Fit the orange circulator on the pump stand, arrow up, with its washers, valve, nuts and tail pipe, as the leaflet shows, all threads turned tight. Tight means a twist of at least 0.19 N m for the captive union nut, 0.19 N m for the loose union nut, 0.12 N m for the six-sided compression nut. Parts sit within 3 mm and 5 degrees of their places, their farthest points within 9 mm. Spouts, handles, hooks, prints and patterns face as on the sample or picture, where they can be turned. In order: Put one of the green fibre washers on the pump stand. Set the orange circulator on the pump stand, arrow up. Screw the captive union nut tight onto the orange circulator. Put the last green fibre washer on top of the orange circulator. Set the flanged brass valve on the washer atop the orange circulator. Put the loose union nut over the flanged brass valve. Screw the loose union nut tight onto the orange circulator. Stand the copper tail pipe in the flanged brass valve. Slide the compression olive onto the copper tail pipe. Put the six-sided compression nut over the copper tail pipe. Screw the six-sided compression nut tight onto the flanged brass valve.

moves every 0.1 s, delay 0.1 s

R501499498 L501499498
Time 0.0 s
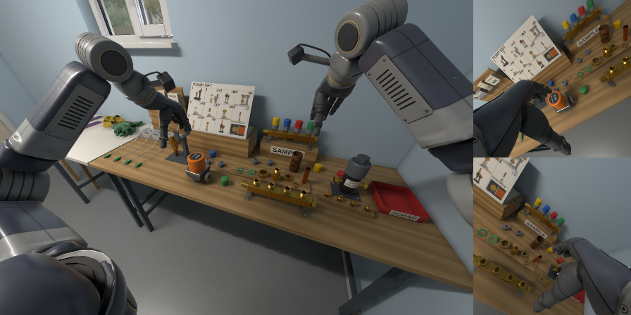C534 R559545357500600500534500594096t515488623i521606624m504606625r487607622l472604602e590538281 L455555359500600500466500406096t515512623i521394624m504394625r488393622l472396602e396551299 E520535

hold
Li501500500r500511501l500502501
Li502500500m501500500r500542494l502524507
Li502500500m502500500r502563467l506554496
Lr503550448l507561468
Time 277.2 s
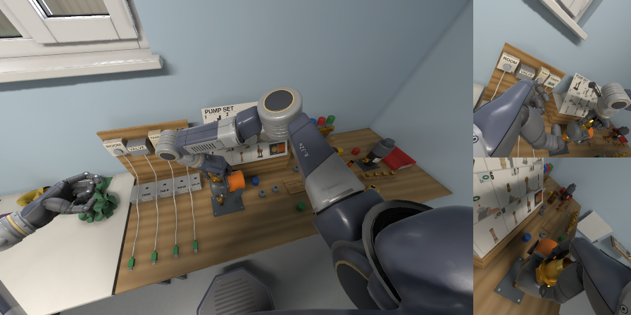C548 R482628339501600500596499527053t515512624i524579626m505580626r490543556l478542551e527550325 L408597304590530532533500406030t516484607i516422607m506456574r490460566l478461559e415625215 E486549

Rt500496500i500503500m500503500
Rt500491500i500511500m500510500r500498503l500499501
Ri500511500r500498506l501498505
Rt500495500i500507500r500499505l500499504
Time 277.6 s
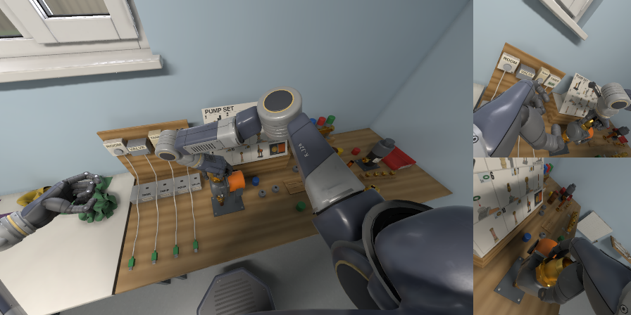C548 R482628339501600500596499528067t514505625i524587626m505588626r490541557l478541552e527550325 L408597304590530532533500406030t516484607i516422607m506456574r490460566l478461559e415625215 E486549

Rt500499500i500501500m501501500r500500503l500499503
Rr500500502l500500502
R502500500500499500500
R502499500500497500500r500500502l501500502
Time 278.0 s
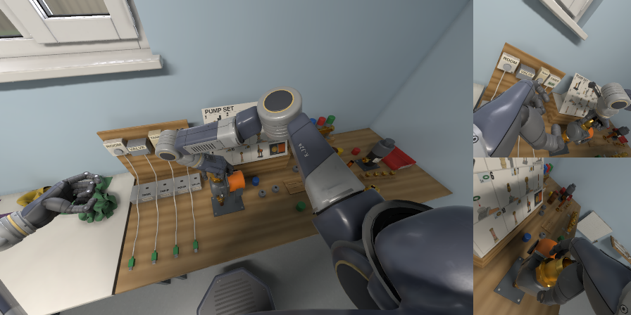C548 R483628339501600500596499528073t514503624i524591626m506591626r490541562l478540556e527550325 L408597304590530532533500406030t516484607i516422607m506456574r490460566l478461559e415625215 E486549

R501499499500490500500m500500499r500500502
R501499499500480500500r500500502l501500502e505491500
R501500499500465501500r500500502
R501499499500452501500e521481502
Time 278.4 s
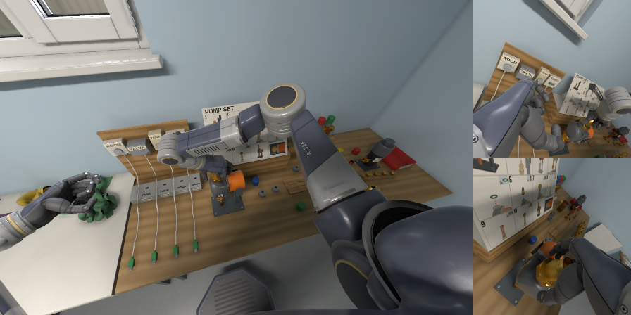C548 R482628339501600500587499549073t514503624i524591626m506590625r490541565l479540558e528548325 L408596304590530532533500406030t516484607i516422607m506456574r490460566l478461559e415625215 E486549

R501499499500446500500r500500501l500499501
R501499499500446500500e533480501
R501499499500446500500e537479499
R501499498500445500500
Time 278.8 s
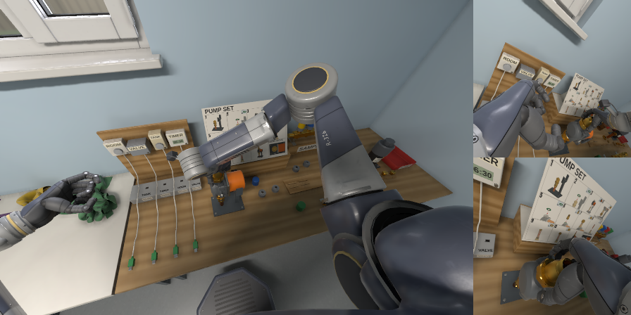C548 R482628339501600500524500597073t514503624i524591626m506591625r490540566l478539560e540539326 L408596304590530532533500406030t516484607i516422607m506456574r490460566l478461559e415625215 E486549

R501500498499445500500
R502500498499447500500e554502496
R502499499500455501500e541498493
R501499500500465502500
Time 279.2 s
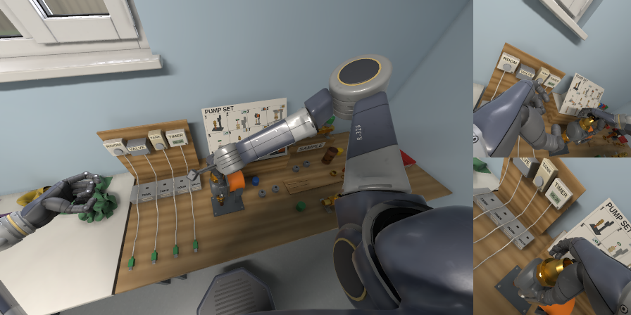C548 R482628338502600500445501584073t514503624i524591626m506591625r490540566l478539560e561535325 L408596304590530532533500406030t516484607i516422607m506456574r490460566l478461559e415625215 E486549

R501499500499470501500
R500499499499472500500e510494495
R500499500500475500500e511504499
R501500499500478501500e511511501
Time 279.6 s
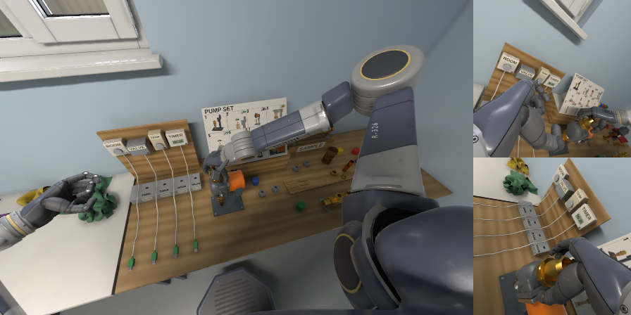C548 R482628338501600500412501547073t514503624i524591626m506591625r490540566l478539560e570532322 L408596304590530532533500406030t516484607i516422607m506456574r490460566l478461559e415625215 E486549

R501499500500479501500e518522502
R501499499500479500500e525540503
R501500498500478500500e524553503
R501500498500473500500e520566501
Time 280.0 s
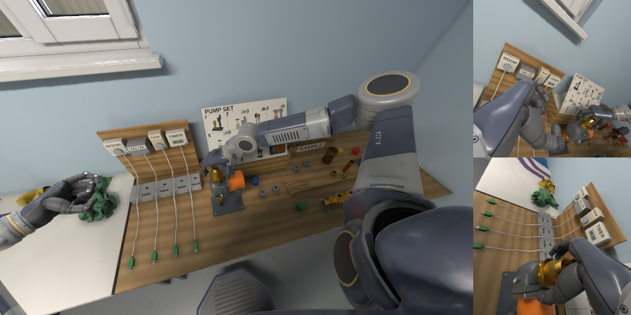C548 R482627338501600500402501521073t514503624i524591626m506591625r490540566l478539560e576541322 L408596304590530532533500406030t516484607i516422607m506456574r490460566l478461559e415625215 E486549

R501499499501467500500e508573499
R502500499501463500500e492559500
R502501499500456500500
R501500499500448499500
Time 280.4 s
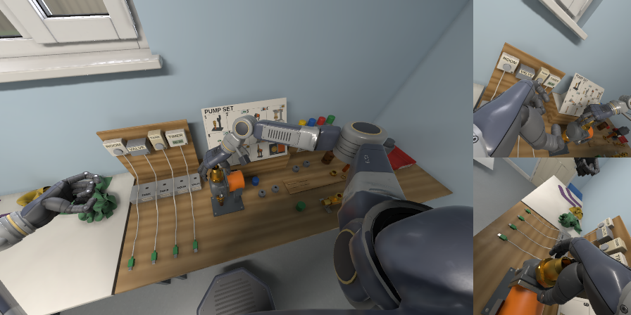C548 R482628338500600500404501470073t514503624i524591626m506591625r490540566l478539560e579569322 L408596304590530532533500406030t516484607i516422607m506456574r490460566l478461559e414625215 E486549

R501500499500445499500e448501515
R501500498500446500500
R501499498500455500500e453487509
R501499499500468499500
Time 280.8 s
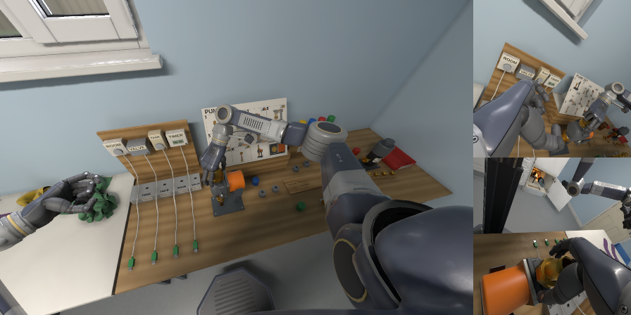C548 R483628338500600499454499411073t514503624i524591626m506591625r490540566l478539560e561573327 L408597304590530532533500406030t516484607i516422607m506456574r490460566l478461559e415625215 E486549

R502498500501483499500
R502499499501494500500
hold
hold
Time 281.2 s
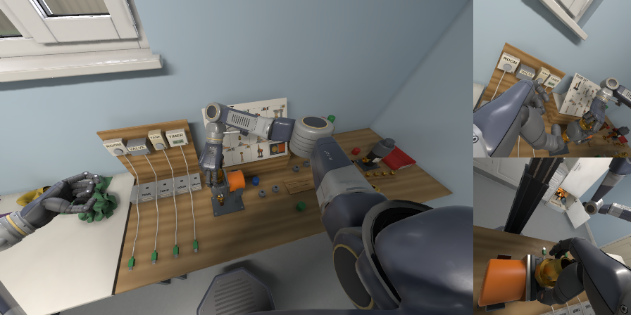C548 R483628338500600500476500403073t514503624i524591626m506591625r490540566l478539560e551569329 L408596304590530532533500406030t516484607i516422607m506456574r490460566l478461559e415625215 E486549

Rt501503500i500498500m500496500
R502500499t501504500i500497500m500495500
Rt500504500i500496500m500495500
Rt500504500i500496500m500495500
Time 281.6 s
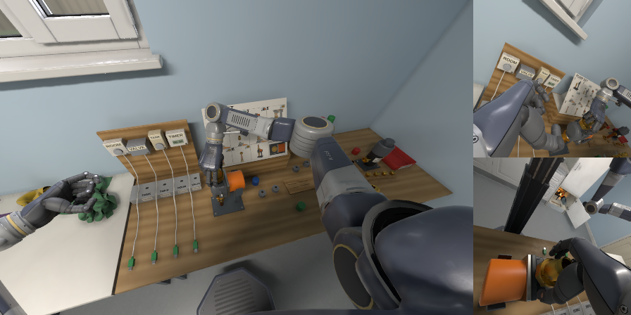C548 R483628338500600500476500403067t515506624i524589626m506587625r490540566l478539560e551569328 L408596304590530532533500406030t516484607i516422607m506456574r490460566l478461559e415625215 E486549

Rt500504500i500496500m500495500
Rt500504500i500496500m500495500
R501499500500501500500t500504500i500496500m500495500
R501499499500504500500t500504500i500496500m500495500
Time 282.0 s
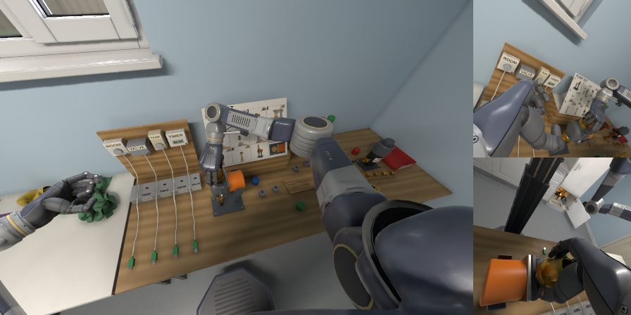C548 R483628338501600500475500403056t515510624i524583626m506581625r490540566l478539560e551569328 L408596304590530532533500406030t516484607i516422607m506456574r490460566l478461559e415625215 E486549

R501500499500512500500t500504500i500495500m500500501
R501500499501521500500t500499500i500495500m500501500e522501498
R502500499501536501500i500495500
R502499499500549501500t501506500i499497500m500495499e549503491
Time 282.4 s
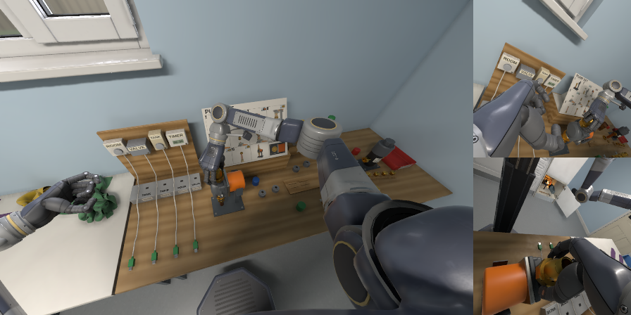C548 R483628338501600501452501412054t515510624i524579626m506581626r490540566l478539560e557570328 L408596304590530532533500406030t516484607i516422607m506456574r490460566l478461559e415625215 E486549

R501499499500554501500t501518498i499492499m500490498r500500498l501501498
R501499500501554501500t502528495i498487498m500486497r500500497e542491488
R500499500500547501500t502528494i498485497m499485496l501501497e531480491
R500499500500538501500t502529494i498483497m499482496r500500497e519469495
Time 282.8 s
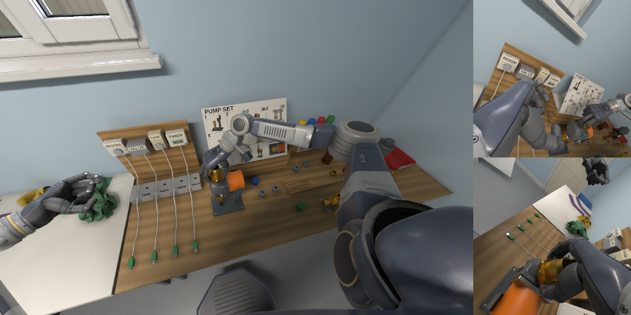C548 R482628338501600500404501473050t515514624i524578626m506580625r490541564l479540558e577569324 L408596304590530532533500406030t516484607i516422607m506456574r490460566l478461559e415625215 E486549

R500499500501535501500r500500497l500500498
R501499500501533500500l500500498e502469499
R501499500500530500500i498485497r500500497l500500498e499483500
R502500500500529500500
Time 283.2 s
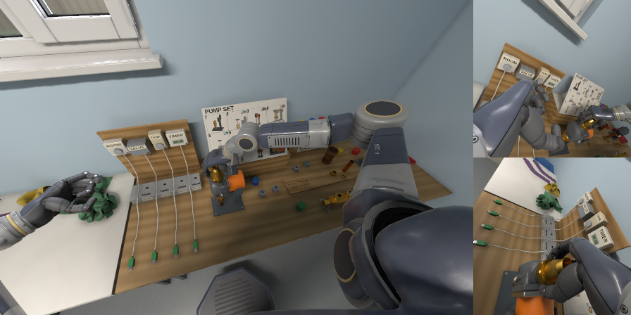C548 R482628338501600501403501524050t515513625i524577626m506579626r490540561l479540555e582555322 L408596304590530532533500406030t516484607i516422607m506456574r490460566l478461559e415625215 E486549

R502500500500530500500t502530493m500484495r500501497l500501498
R502500500500534500500
R502499500500537500500
R502499500500540501500t501529493r500501498l500501498
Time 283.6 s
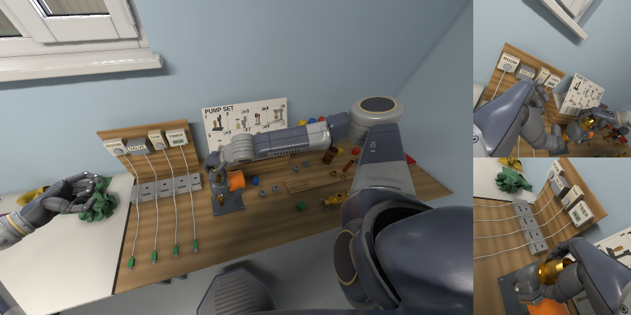C548 R482628338501600500425501566049t515514624i524578626m506579626r490541558l478541553e579553323 L408596304590530532533500406030t516484607i516422607m506456574r490460566l478461559e415625215 E486549

R502500500500547501500
R502499500500553500500e451516512
R502499500501555500500
R502499500501556499500e445514505
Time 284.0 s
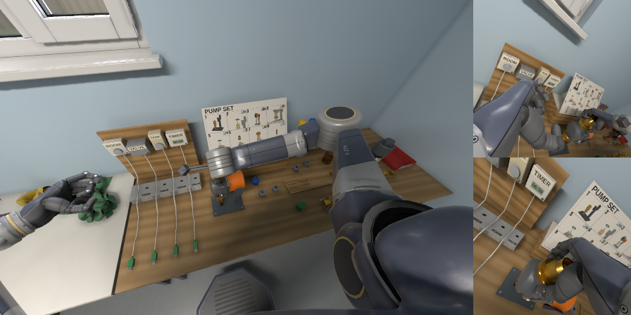C548 R482628339500600500488500599050t515514624i524577626m506579625r490542556l478542551e564562328 L408596304590530532533500406030t516484607i516422607m506456574r490460566l478461559e415625215 E486549

R503499500500556499500e447506501
R503500499500555499500e449487498
R504500499500555500500e453469496 Le502498501
R504499499501552500500e459466493 Le500501501
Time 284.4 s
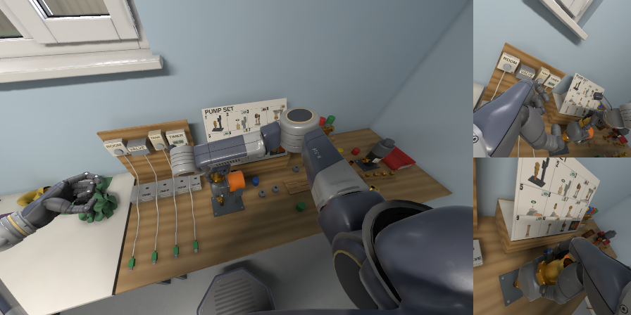C548 R482629339501600500566500575050t515513624i524577625m506579625r490542556l478542551e542564328 L408597304590530532533500406030t516484607i516422607m506456574r490460566l478461559e415626215 E486549

R503499498501542500500e470476492
R502499498500529500500e482488494
R502499498500514500500
R502499498500504500500
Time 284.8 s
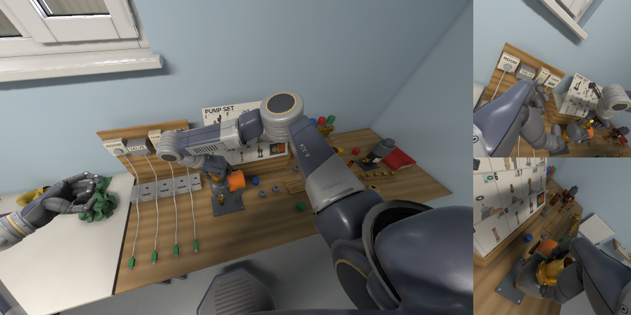C548 R483628339500600501596499528050t515513624i524577625m506579625r490542556l478542551e529552326 L408596304590530532533500406030t516484607i516422607m506456574r490460566l478461559e415625215 E486549

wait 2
Rt501521496i499490498m500488497r500501500
Rt500506500i500497500m500496500
Rt500499500i500501500m500501500r500499500
Rt500498500i500502500m500502500r500499500
Rt500497500i500503500m500503500
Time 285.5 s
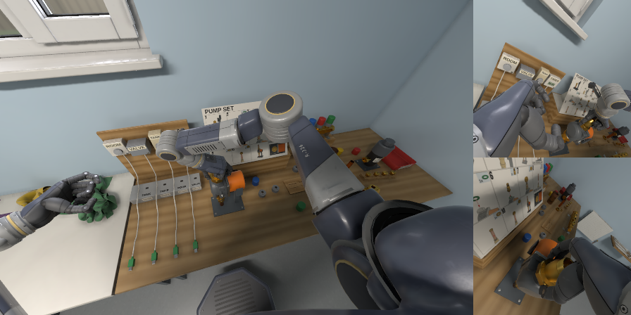C548 R483628339501600500596499527052t515511624i524578626m506579626r490542556l478542551e528553326 L408596304590530532533500406030t516484607i516422607m506456574r490460566l478461559e415625215 E486549

Rt500496500i500505500m500504500
Rt500491500i499511500m500511500r500498503l500499501
Rt500493500m500508500r500499506l501498505
Rt500496500r500499505l501499504
